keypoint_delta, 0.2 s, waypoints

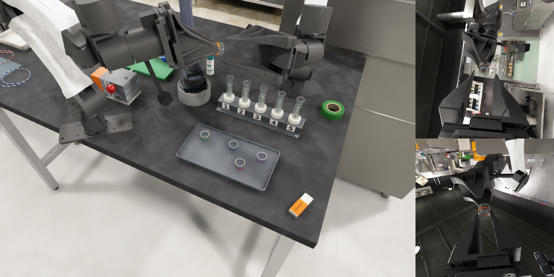R 4 311 494, 94 -12 31, -28 19 94, 24. L 40 322 504, -85 -25 -46, -11 94 -32, 42. Camera 603, -1 76 65, 100 1 0

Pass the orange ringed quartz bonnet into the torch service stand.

R500499500499501504501499496 L497498500499504500500496504
